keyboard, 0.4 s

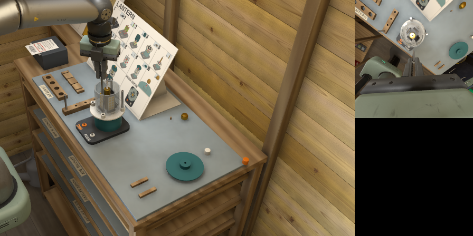R -169 821 1112, 0 100 0, 99 0 -16, 6. Camera 1100, 5 66 75, 100 -8 0

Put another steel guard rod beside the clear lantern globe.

> f66 x6
